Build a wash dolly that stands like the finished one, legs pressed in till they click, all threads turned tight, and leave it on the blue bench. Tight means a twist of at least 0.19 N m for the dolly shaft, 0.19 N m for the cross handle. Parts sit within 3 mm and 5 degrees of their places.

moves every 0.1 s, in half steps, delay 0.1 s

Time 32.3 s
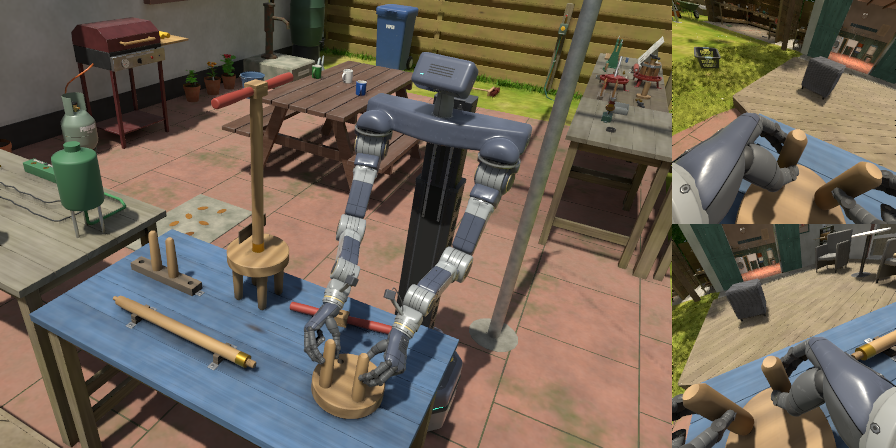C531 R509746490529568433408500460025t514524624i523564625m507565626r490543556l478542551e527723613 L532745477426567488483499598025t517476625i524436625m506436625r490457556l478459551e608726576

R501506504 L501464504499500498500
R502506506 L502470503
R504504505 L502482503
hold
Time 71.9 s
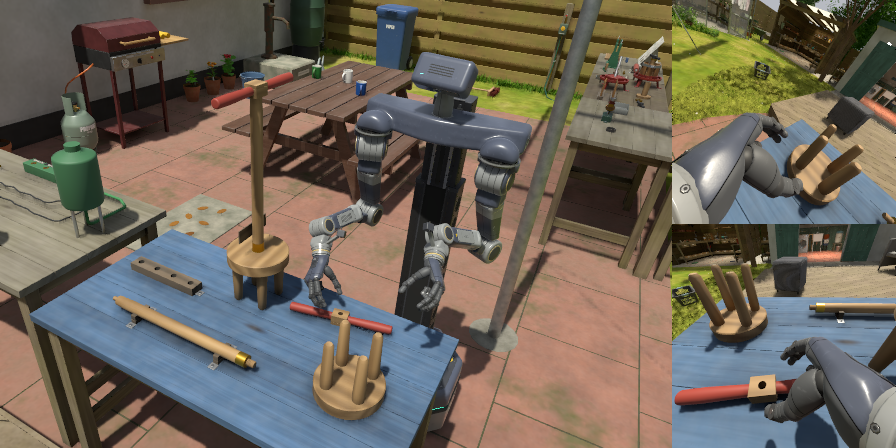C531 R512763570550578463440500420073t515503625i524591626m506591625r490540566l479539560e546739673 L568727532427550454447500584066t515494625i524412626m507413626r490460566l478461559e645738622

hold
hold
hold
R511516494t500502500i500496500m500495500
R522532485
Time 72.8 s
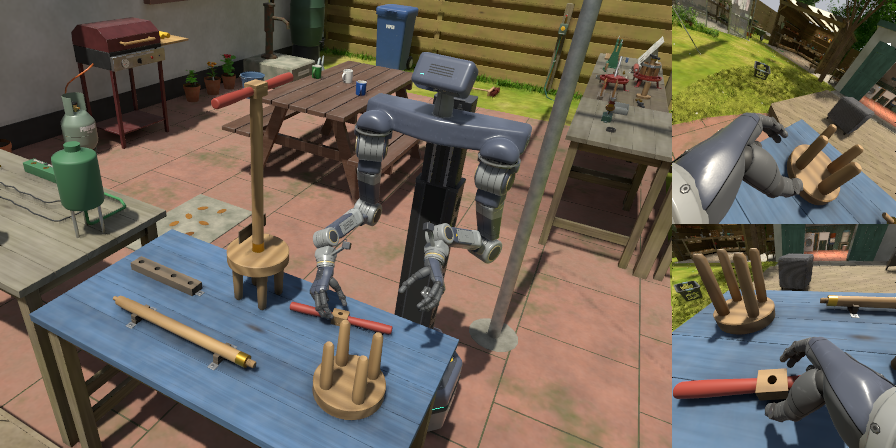C531 R518772565549579464441500420065t515505625i524585626m506584626r490540566l479539560e545739674 L568727532427550454447500585066t515494625i524412626m507413626r490460566l478461559e645738622

R512518493t500502500i500495500m500495500
Rt500503500i500495500m500495500
Ri500495500m500495500
Rt500503500i500495500m500495500
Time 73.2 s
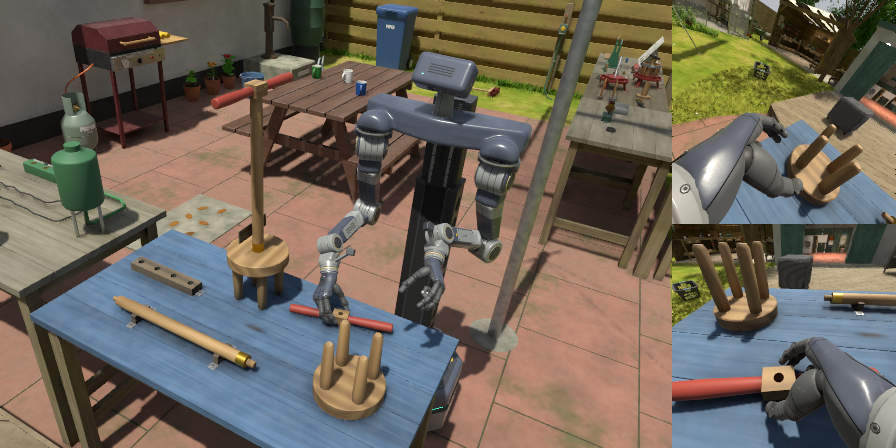C531 R520774564547580463440499420056t515508625i524580626m506578626r490540566l479539559e545739674 L568727532427550454447500585066t515494625i524412626m507413626r490460566l478461559e645738622

Rt500503500i500495500m500499500
Rt500503500i500495500
Rt500504500i500494500
Rt500504500i500494500
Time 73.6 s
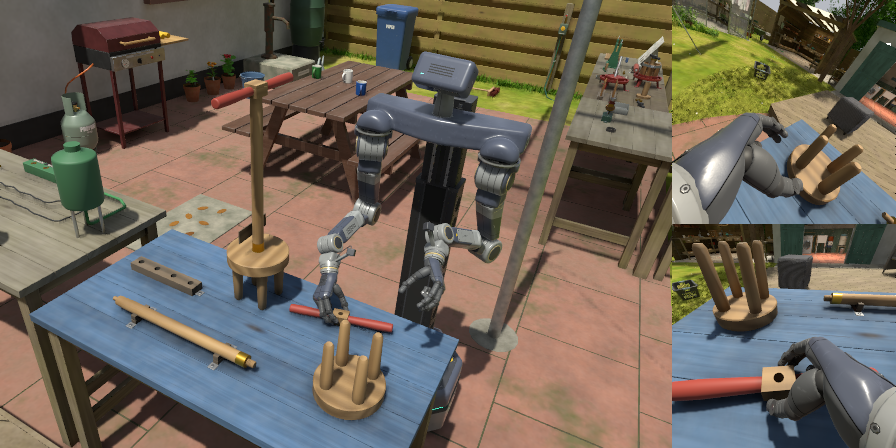C531 R520774564547580463440498420050t515511625i524574626m506577626r490540566l479539559e545739674 L568727532427550454447500585066t515494625i524412626m507413626r490460566l478461559e645738622

Rt500505500i500494500
Rt500505500i500499500
Rt500505500
Rt500506499
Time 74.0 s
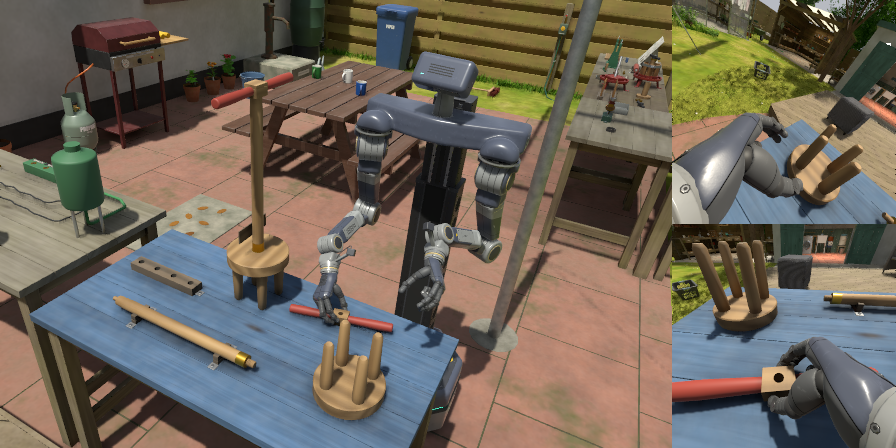C531 R520774564547580463440498420043t515516625i524570626m506577626r490540566l479539559e545739674 L568727532427550454447500585066t515494625i524412626m507413626r490460566l478461559e645738622

Ri499494499m500496499
Rt501515497i499489498m500492498r500501498l500500498
R507506499t502524494i498485496m500487496r500500497
R507488502t502526494i498485496m500487496l501500497
R507468502t503527493i498484495m500487496r500500497l501501497
R502446503498502494500r500500497
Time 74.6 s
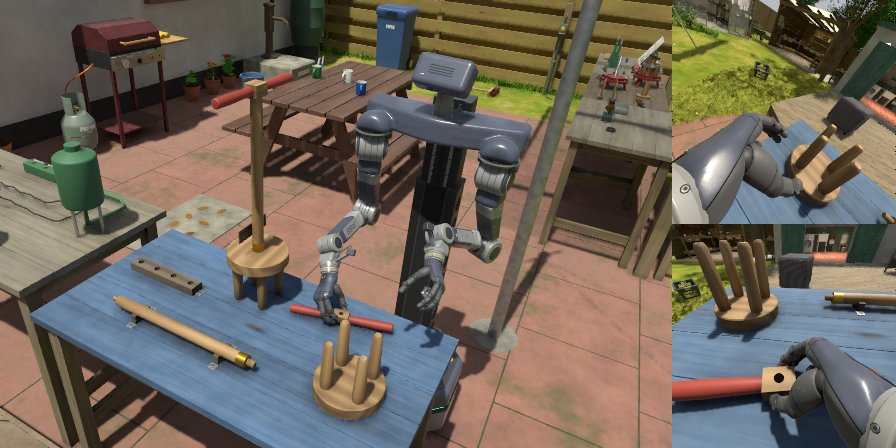C531 R520773564548580464440500420038t514519624i523569625m506574625r490540563l479539557e545739674 L568727531427550454447500584066t515494625i524412626m507413626r490460566l478461559e645739622

R504436512497502492500t503524495i499487497m499490498r500500497l501501498
R510428533494504492500t503526493i499486496m499489497r500500497l500500498
R516424553495504491500t503527493l500500498
R517428570494504489500r500501497l500500498e508478565
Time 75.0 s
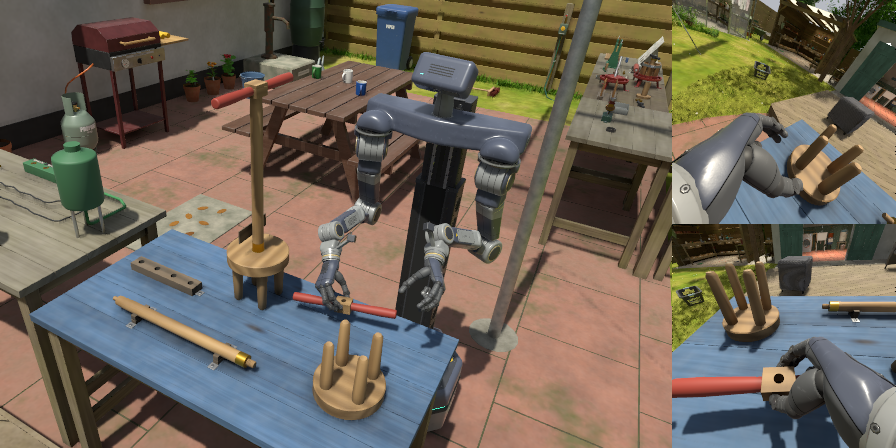C531 R522758569551576460438501421037t514518624i524568625m506573625r490540560l479540554e546737679 L568727532427550454447500585066t515494625i524412626m507413626r490460566l478461559e645738622

R512436583493504491500l500501498
R502444590494504492500
R492450593497504492500
R476460593497502492500t504527493r500501499l500501499
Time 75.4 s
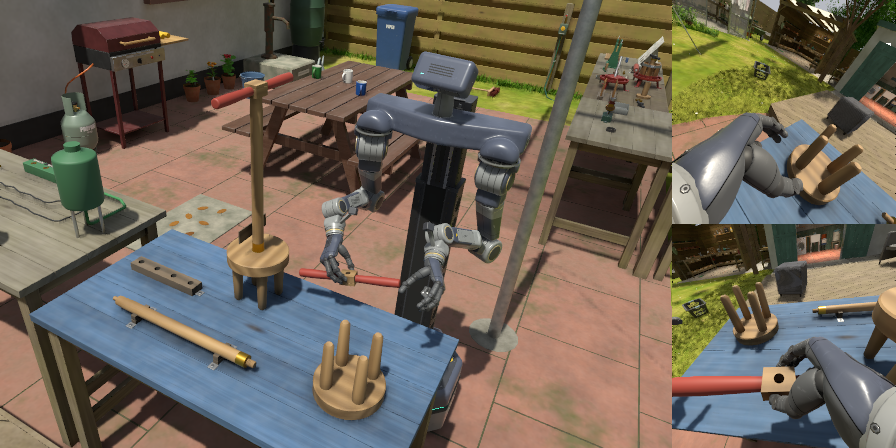C531 R524746584554571456436501423037t514518624i524568625m506574625r490541557l478541552e549731693 L568727532427550454447500585066t515494625i524412626m507413626r490460566l478461559e645738622

R462468591495502494500
R446476586
R432484579497500500500r499501499e505502496
R422490572497500500500e484516482
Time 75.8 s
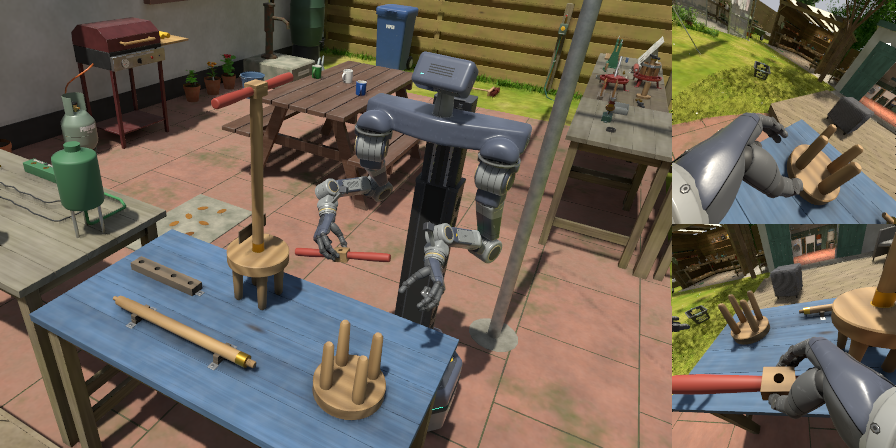C531 R516738604556568453434502425037t516518624i524568625m506573625r490542556l478542551e557725701 L568727532427550454447500585066t515494625i524412626m507413626r490460566l478461559e645738622

R417492566e466526473
R413492561499500498500e451528473
R411494558499502498500e437516488
R418490557e435498511
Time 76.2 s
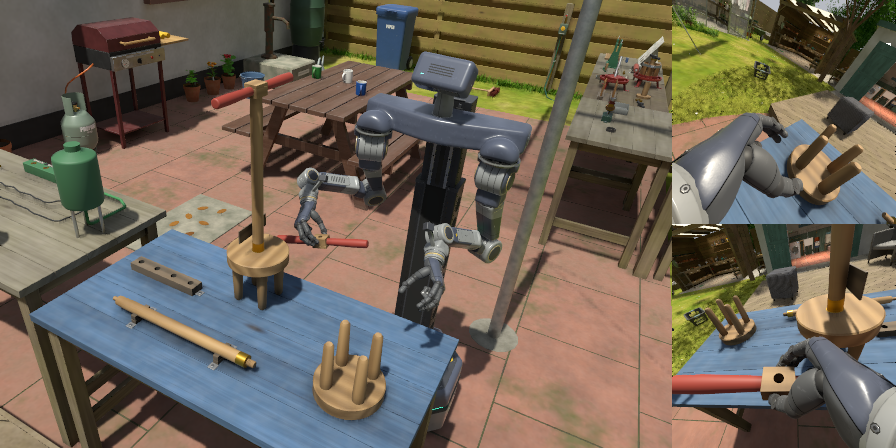C531 R498736619556567452434501425037t516518624i524568625m506573625r490543556l478542551e550729696 L568727532427550454447500585066t515494625i524412626m507413626r490460566l478461559e645738622

R428484557498500501500e440484527
R446482548
R469484535
R486490518
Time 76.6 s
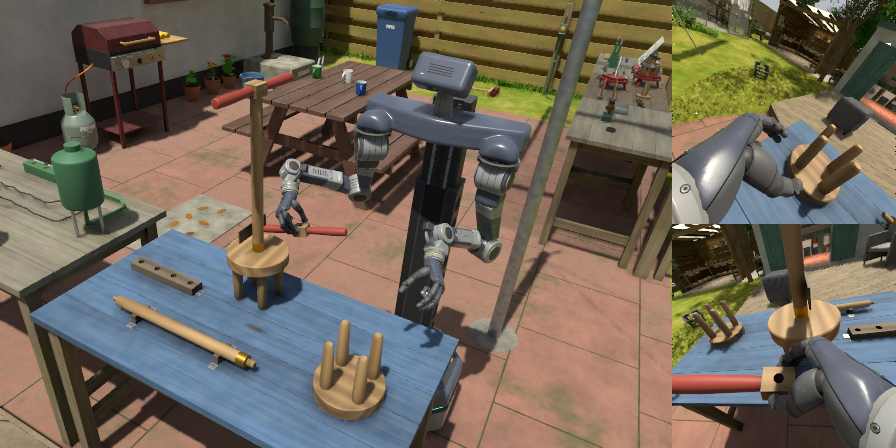C531 R482733630556567451434501425037t516518624i524568625m506573625r490543556l478542551e537727701 L568727532427550454447500585066t515494625i524412626m507413626r490460566l478461559e645738622

R498496507
R503498500498500501500
hold
Rt502527493
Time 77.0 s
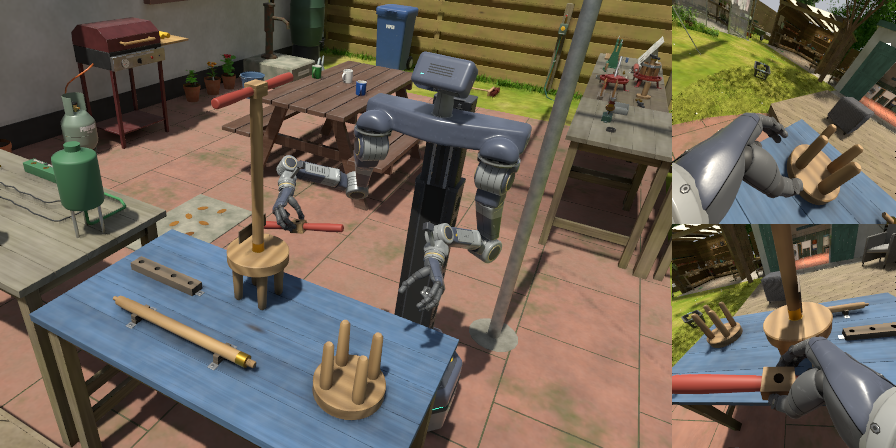C531 R480732633556567451434500425037t516518624i524568625m506573625r490543556l478542551e536726702 L568727532427550454447500585066t515494625i524412626m507413626r490460566l478461559e645738622

hold
hold
R503498500
R504498499
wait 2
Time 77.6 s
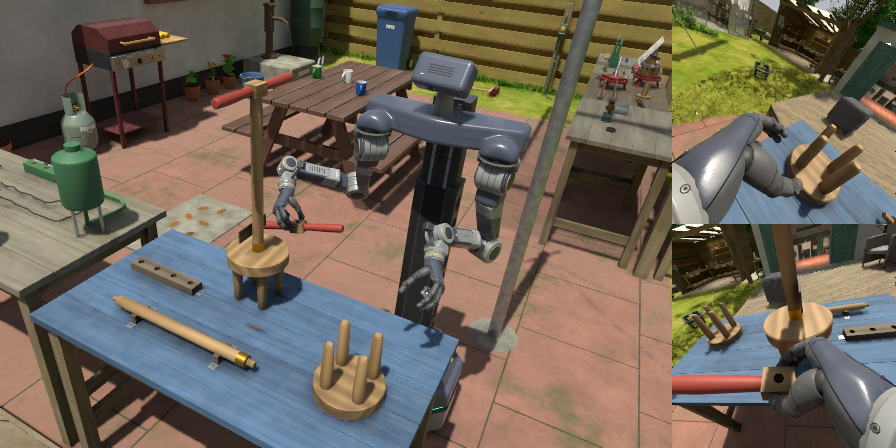C531 R480732632556567451434500425037t515518624i524568625m506573625r490543556l478542551e536726702 L568727532427550454447500585066t515494625i524412626m507413626r490460566l478461559e645738622

hold
Li500499500
Lt500504500i500495500m499497500r500501505l501501501
Lt500511500i499489500m499490500r499499525l501503515
Lt500516499i498487500m498485500r496474550l499490538
Lt500514498i498488498m498484499r497442550l494458547
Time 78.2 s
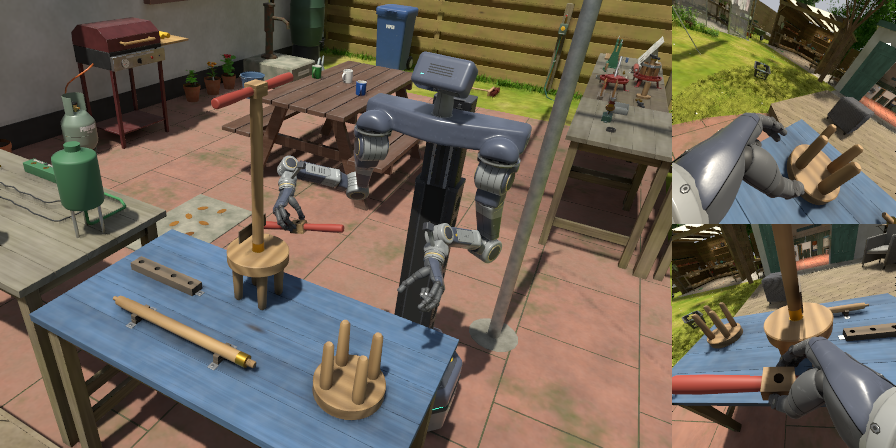C531 R480732632556567451434500425037t515518624i524568625m506573625r490543556l478542551e536726702 L568727532427550454447500585081t515501625i523404626m506407626r490462582l479464568e645738622

Li498493498r498441530l492435528
Li499496499r500457506l494448507
Lr501482498l498472493
Lr500491498l500490495
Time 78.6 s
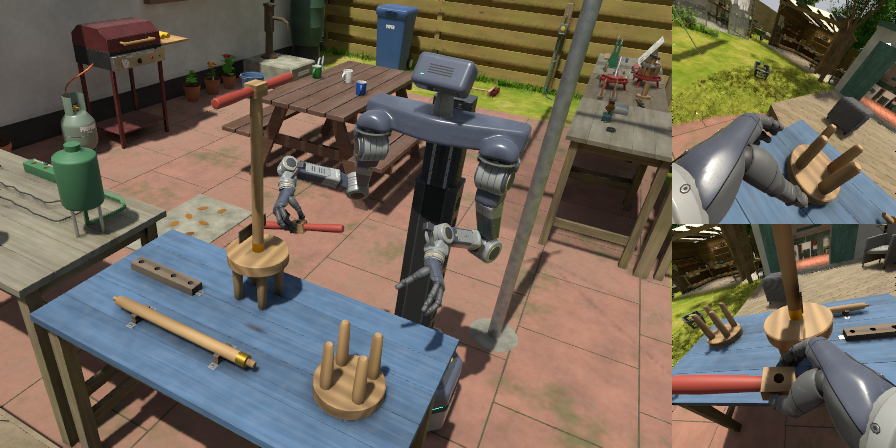C531 R480732632556567451434500425037t515518624i524568625m506573625r490543556l478542551e536726702 L568727532427550454447500585096t515512623i521394624m504394625r487399623l472402606e645738622

L502500499499502498500t500490501i500509501m500506500r500503499l501504502
L496500498496504488500t500483501i500512501m500513500r500511500l500511505
L489500499490506477500t500484501i500513500m500513500r500512500l500510504
L480500498484510467500t500487500i500512500m500513500r500512500l500510503
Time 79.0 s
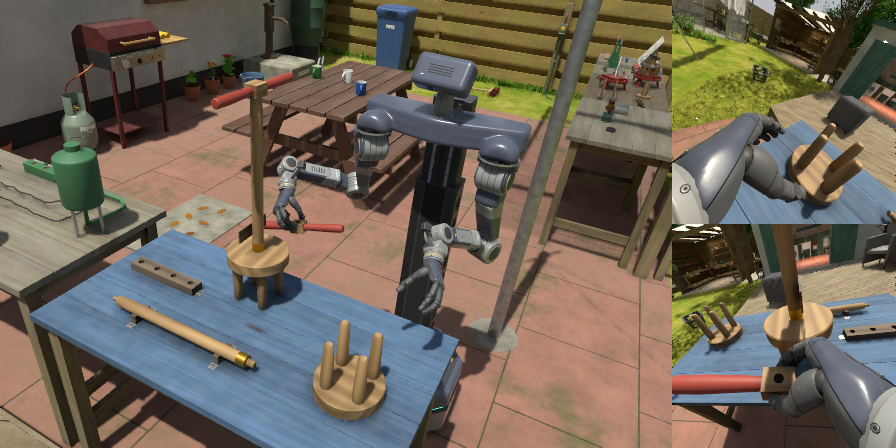C531 R480732632556567451434500425037t515518624i524568625m506573625r490543556l478542551e536726702 L567727531429554454448506586081t515500624i521404625m504403625r487402622l472406608e645739621

L473500495482512458500i500506500m500511500r500511500l500505501
Rt501527493i497485496m500490497 L469500494481512454500t500496500i500506500m500505500r500505500
L468500495481514454500t500498500i500501500m500500501r500504500
L468502495481514454500t500494500i500504500m500499500
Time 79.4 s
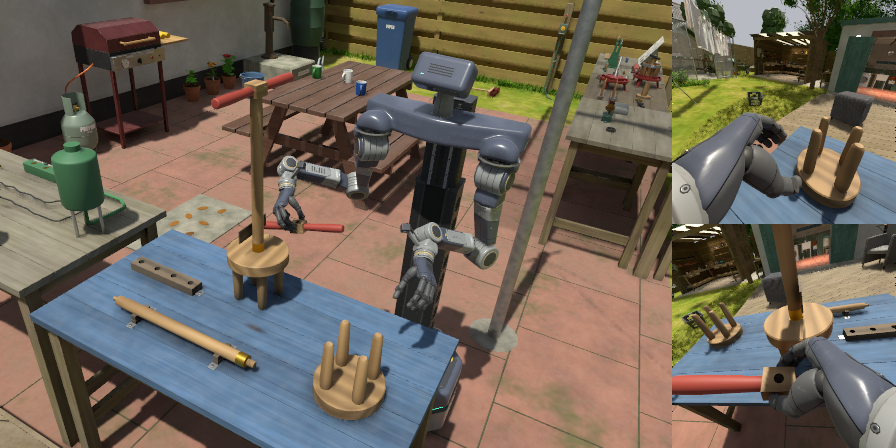C531 R480732632556567451434500425037t515519624i524568625m506573625r490543556l478542551e536726702 L561728530445568451463532587062t515491624i521414625m504414625r487413622l473417611e640740614

L466502496481512454500t499500500i500502500m500502500
L462502497480512455500t500501500m500503500
L462502497480512452500
L462502497480512452500
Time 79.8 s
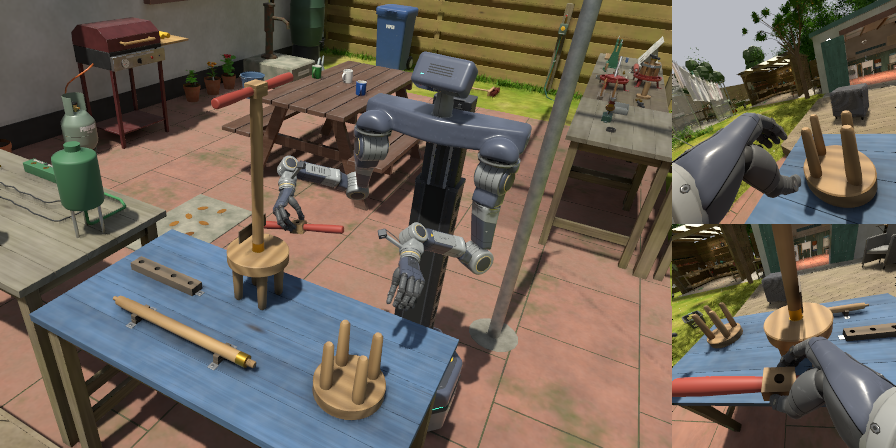C531 R480732632556567451434500425037t514519624i523568626m506573625r490543556l478542551e536726702 L553729529466576445487554583059t515490624i521416625m504415625r487415622l473417611e634740607

L462504497481512454500
L460504498481512454500
L460504498481510454500
L458504498481510454500
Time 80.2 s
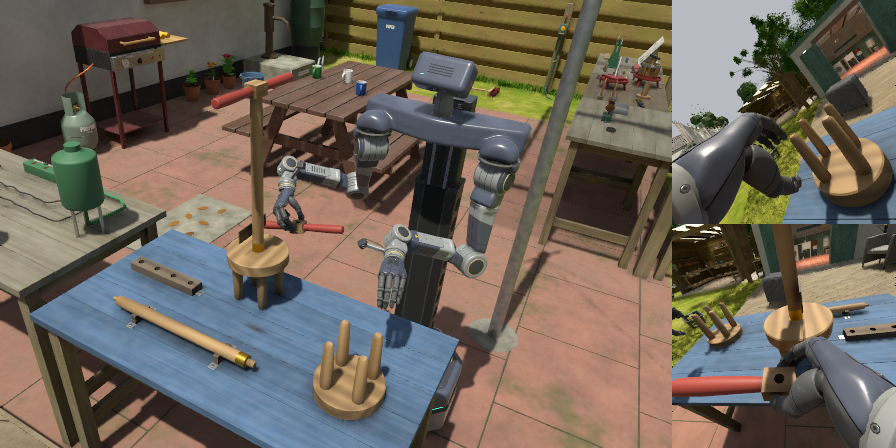C531 R480732632556567451434500425037t514519624i523568626m506573625r490543556l478542551e536726702 L545730527490576435517565574059t515490624i521416625m504415625r487415622l473417611e627739600

L459504497481512454500
L460504498481512454500
L460506498481510454500
L459506497480510452500
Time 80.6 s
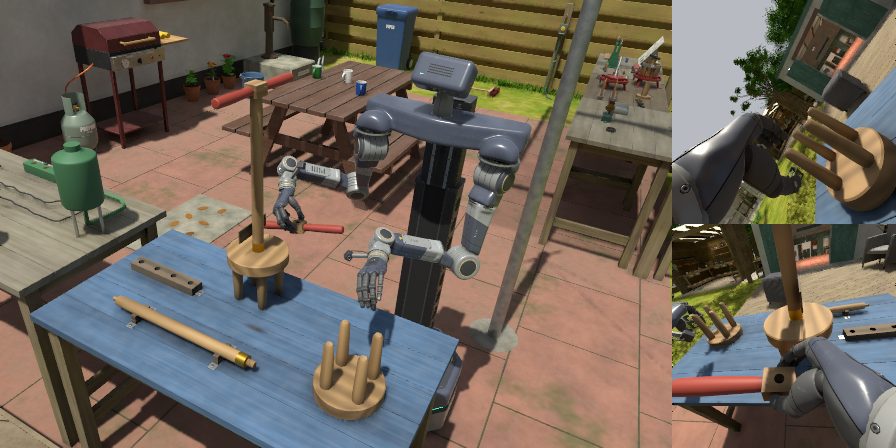C531 R480732632556567451434500425037t514519624i523568626m506573625r490543556l478542551e536726702 L536731526511565425546563562059t515490624i521416625m504415625r487415622l473417611e619737594

Rt504527493i499485496 L459508497482510451500
L461508495483510452500
L462508497481510454500
L463510496481510454500
